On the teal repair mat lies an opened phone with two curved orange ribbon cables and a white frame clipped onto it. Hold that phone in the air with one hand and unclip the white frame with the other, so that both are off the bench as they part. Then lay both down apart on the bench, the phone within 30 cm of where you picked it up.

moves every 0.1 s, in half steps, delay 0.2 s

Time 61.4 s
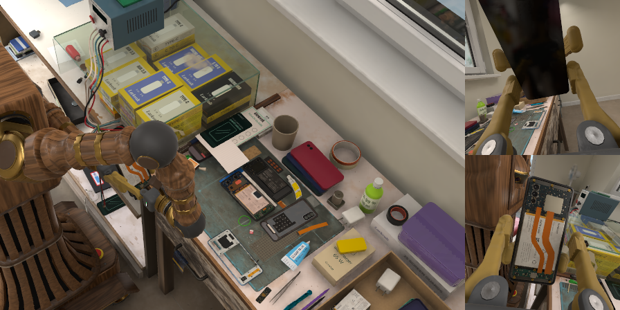C553 R457807478431500573573500569080e473734434 L461816474560450437428500431072e369839555

hold
hold
hold
hold
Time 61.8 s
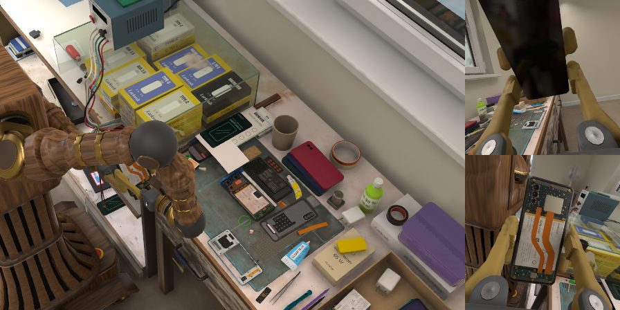C553 R457807478431500573573500569072e473734434 L461816474560450438428500431072e369839555

R498498496
hold
hold
L496498498500500500518
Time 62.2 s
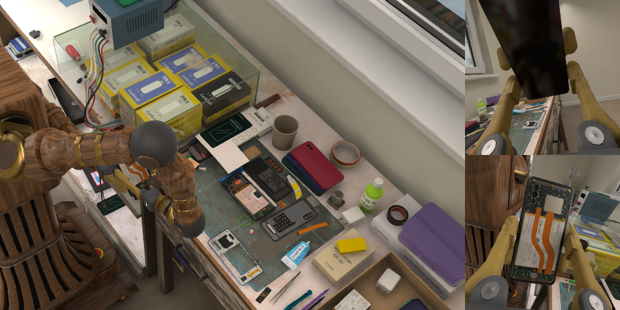C553 R457807478431500573573500569072e473734434 L461816474560450438428500431072e369839555

hold
hold
hold
hold
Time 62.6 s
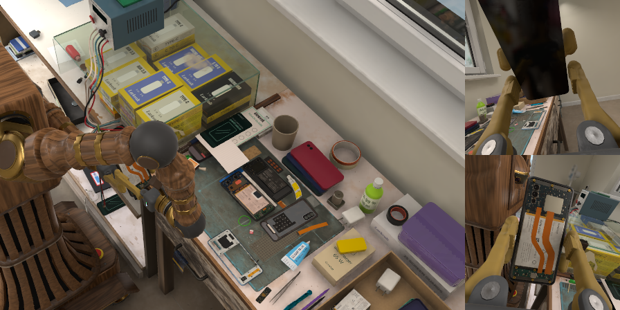C553 R457807478431500573573500569072e473734434 L461816474560450438428500431089e369839555

hold
R507494489498500498500 L491504507
R524488478496500496500 L480514518
R544494472489500491500 L465526531
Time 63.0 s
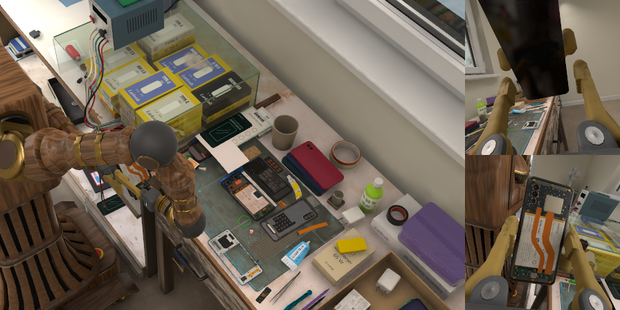C553 R458807478431500573573500569072e472734434 L461816474560450438428500431090e369839555

R560514478480502482500 L454534543
R569536489471504475500 L454536545
R572552499465506469500 L459530538
R573558503463506467500 L470520527
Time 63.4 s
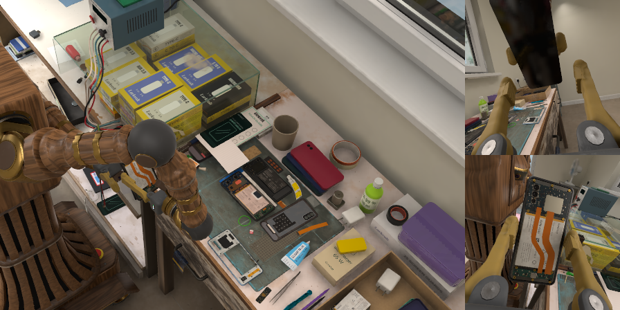C553 R464808474432509573573501568072e472732435 L457820478560450438428500431090e363841560

R573562503461506468500
R569564505461506468500 L491504507
R565566510461506468500
R560568514461506466500
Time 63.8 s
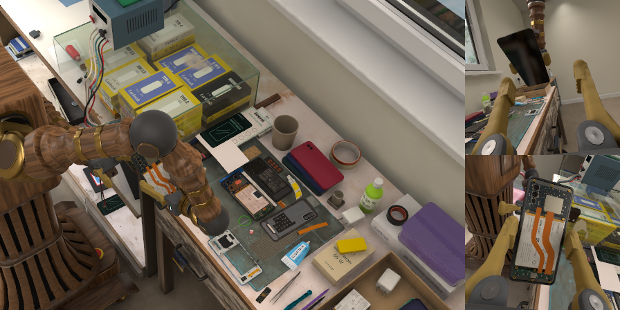C553 R476817475437533570575502566072e472731441 L452823483560450438428500431090e360841564

R554570519461506466500
R548574523461506466500e508518586
R545576526461506466500
R539578530461506466500
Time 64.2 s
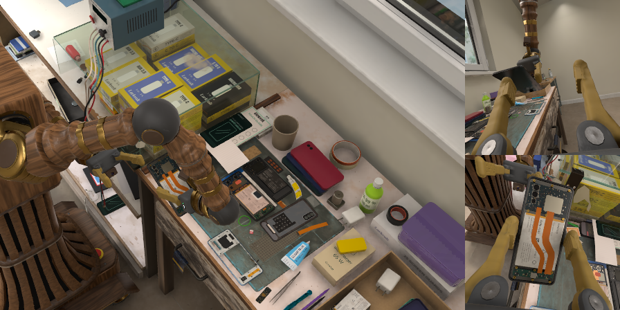C553 R485828478447557563577502564072e473731450 L452824483560450438428500431090e360841564

R535580533461506466500
R535584533465506469500
R539594530469504473500
R541594526478504480500
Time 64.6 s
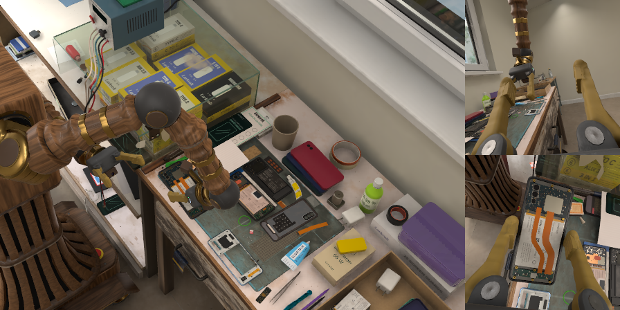C553 R492840483460577550579501561072e472733462 L452824483560450438428500431090e360841564

R538588520487502487500
R527570511
R516550504
R506532501
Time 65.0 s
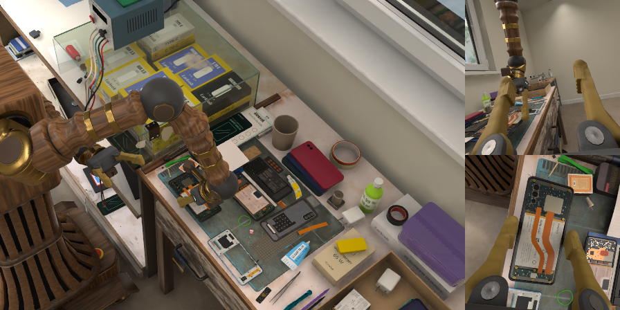C553 R498855487469586541580501560072e475742469 L452824483560450438428500431090e360841564

hold
hold
hold
hold
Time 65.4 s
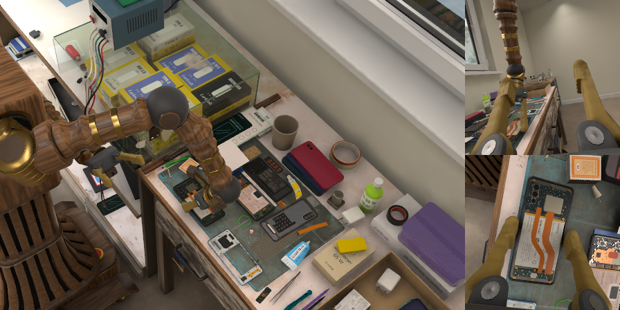C553 R500860488470586540580500560072e477746468 L452824483560450438428500431090e360841564

R500498498500500500515
hold
hold
hold
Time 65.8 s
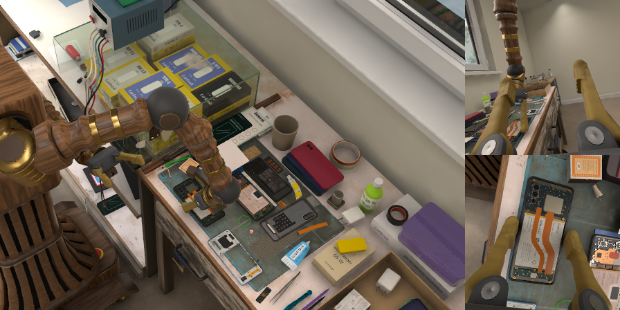C553 R500860488470586540580500560081e477746468 L452824483560450438428500431090e360841564

R497486494e500514518
R499466488e494498521
R500438478e487474513
R501410466
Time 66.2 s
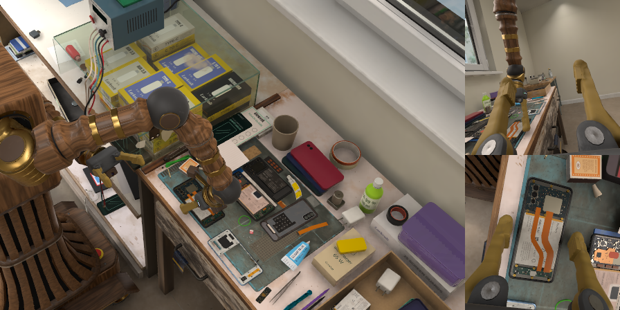C553 R500860487470586540580500560087e476745469 L452824483560450438428500431090e360841564

R501392450
R500386438
R499390430
R497400430
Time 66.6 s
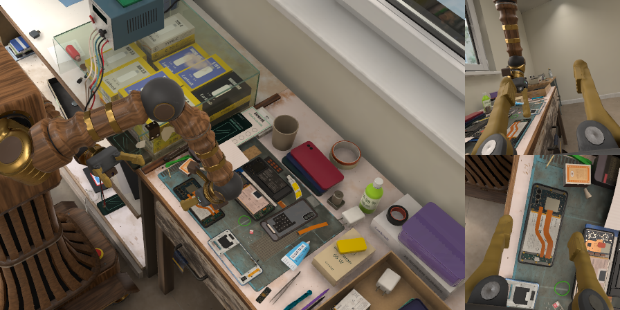C553 R501847482470587540580500559087e472734466 L452824483560450438428500431090e360841564

R498416440
R497434452
R499456466
R498474480
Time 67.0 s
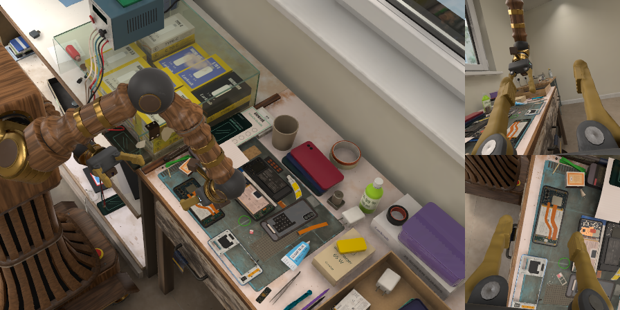C553 R501832473471587541580499559087e467724461 L452824483560450438428500431090e360841564

R497488490
hold
hold
hold
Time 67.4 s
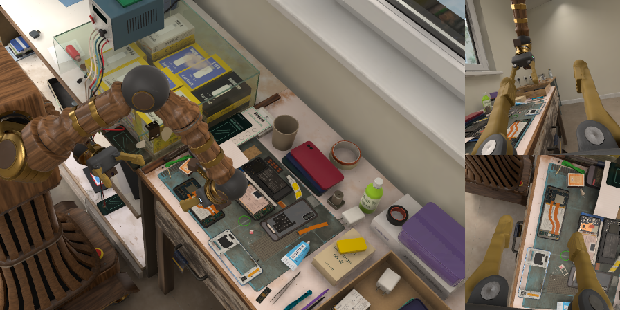C553 R501828470470586540580500560087e467723460 L452823483560450438428500431090e360841564

hold
hold
hold
hold
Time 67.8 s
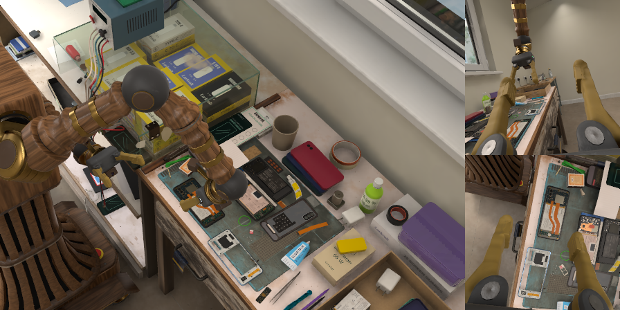C553 R501828470470586540580500560087e467723460 L452824483560450438428500431090e360841564

hold
hold
hold
hold
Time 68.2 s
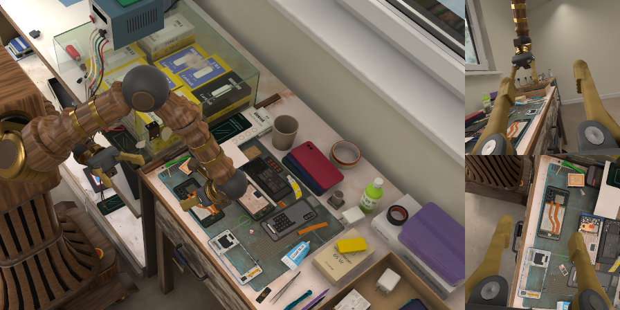C553 R501828470470586540580500560087e467723460 L452824483560450438428500431090e360841564

done
